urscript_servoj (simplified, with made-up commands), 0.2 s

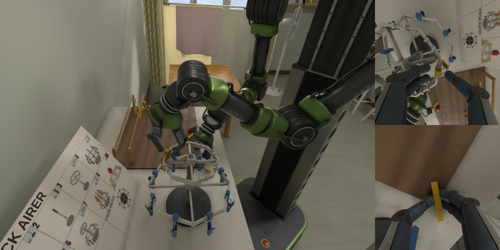R joints -13 -18 121 -13 -64 -161, 407 -174 27, 0 -1 -100, -100 9 0, 5, tips 0 -13 144, 12 11 147, -12 9 146. L joints -31 38 86 15 -87 158, 610 -121 241, 1 3 -100, 55 -84 -2, 28, tips 0 23 146, 12 -22 146, -12 -22 146. Torso joints 640. Base. Camera 869 262 662, -53 -61 -58, -77 64 3
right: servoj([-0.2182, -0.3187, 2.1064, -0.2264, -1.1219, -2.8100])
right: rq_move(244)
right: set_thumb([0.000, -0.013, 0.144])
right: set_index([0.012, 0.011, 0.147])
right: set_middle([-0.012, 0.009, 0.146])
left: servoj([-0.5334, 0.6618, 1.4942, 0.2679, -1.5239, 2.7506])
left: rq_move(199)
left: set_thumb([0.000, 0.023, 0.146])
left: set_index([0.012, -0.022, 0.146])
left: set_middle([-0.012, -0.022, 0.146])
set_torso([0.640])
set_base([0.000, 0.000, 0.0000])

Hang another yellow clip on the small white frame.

right: servoj([-0.2188, -0.3128, 2.1432, -0.2224, -1.1632, -2.8199])
right: rq_move(255)
right: set_thumb([0.000, -0.009, 0.143])
right: set_index([0.012, 0.004, 0.145])
right: set_middle([-0.012, 0.006, 0.145])
left: servoj([-0.5378, 0.6743, 1.5293, 0.2671, -1.5580, 2.7371])
